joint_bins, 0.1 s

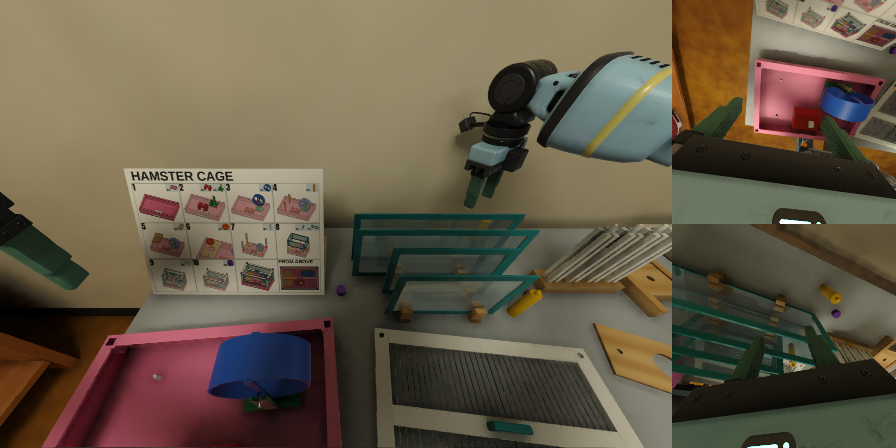R joints 132 38 -99 69 100 -100 -2, 598 -316 970, -12 -7 -99, 55 -84 -1, 56. L joints 143 73 -77 129 120 -113 62, 330 329 1082, -2 1 -100, -1 -100 -1, 110. Torso joints 373. Base. Head 0 45. Camera 207 0 1277, 71 0 -71, 0 -100 0

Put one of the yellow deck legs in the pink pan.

126 129 128 113 126 133 108 131 128 128 128 128 128 128 128 255 128 128 128 128 128 128
